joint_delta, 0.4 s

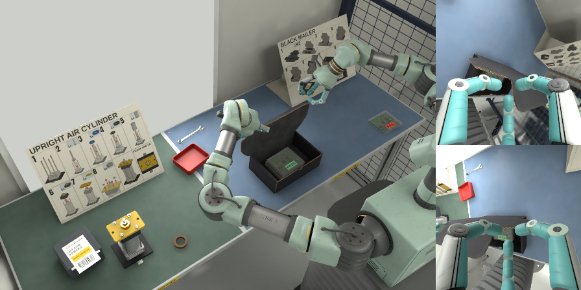R joints 104 36 -96 78 -91 76 -40, 638 -143 244, 25 44 -86, -46 -73 -51, 26, tips 0 -21 132, 18 11 133, -18 10 133. L joints 86 41 -68 92 -111 86 1, 603 126 247, 29 -53 -79, 83 -26 49, 26, tips 0 21 133, 18 -11 133, -18 -10 133. Torso joints 331. Base. Camera -219 783 1318, 57 -35 -75, -51 -86 2

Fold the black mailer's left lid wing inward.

R500500500500500500500501t500500500i500500500m500500500 L555481420478466515237499t500500499i500500500m500499500 B500500500
